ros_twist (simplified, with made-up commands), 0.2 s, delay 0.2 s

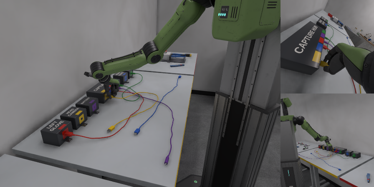R 361 -511 42, -4 -5 -100, -88 -47 6, 9, tips 13 34 124, 24 59 125, 6 57 124, -10 42 56. Base. Camera 763 446 517, -48 -77 -41, -85 53 -1

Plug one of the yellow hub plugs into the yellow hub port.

twist: {linear: {x: 0.012, y: -0.008, z: 0.003}, angular: {x: 0.00, y: 0.00, z: 0.00}}
gripper: {position: 0.000}
thumb: {thumb_x: 0.002, thumb_y: 0.008, thumb_z: -0.004}
index: {index_x: -0.004, index_y: -0.009, index_z: -0.001}
middle: {middle_x: 0.000, middle_y: 0.000, middle_z: 0.000}
ring: {ring_x: 0.000, ring_y: 0.005, ring_z: -0.005}
cmd_vel: {linear: {x: 0.000, y: 0.000}, angular: {z: 0.00}}
